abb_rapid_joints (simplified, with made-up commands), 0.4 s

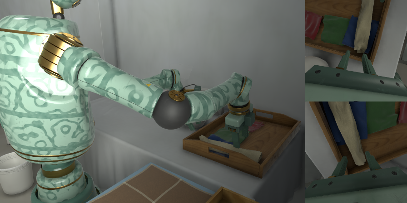R joints 66 42 -57 74 92 -92 -63, 617 -310 89, 23 12 -97, 87 41 26, 55. L joints 54 -13 -55 73 48 -102 26, 534 -138 94, 40 -23 -89, -85 -46 -26, 37. Torso joints 287. Base. Camera 68 -929 495, 33 89 -31, 93 -36 -5
T_ROB_R: MoveAbsJ [66.3,42.0,-57.1,74.4,92.1,-91.5,-63.3], v10, fine, tool0;
T_ROB_R: g_MoveTo 55.3;
T_ROB_L: MoveAbsJ [53.9,-13.1,-55.0,73.1,48.4,-101.7,26.2], v10, fine, tool0;
T_ROB_L: g_MoveTo 36.6;
Set_torso [287.2];
Set_base [0.0,0.0,0.0];

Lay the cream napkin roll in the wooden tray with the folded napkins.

T_ROB_R: MoveAbsJ [67.6,43.4,-56.8,76.3,94.3,-94.1,-61.7], v50, fine, tool0;
T_ROB_R: g_MoveTo 60.3;
T_ROB_L: MoveAbsJ [53.5,-13.0,-53.6,77.0,50.2,-106.9,28.3], v50, fine, tool0;
T_ROB_L: g_MoveTo 39.6;
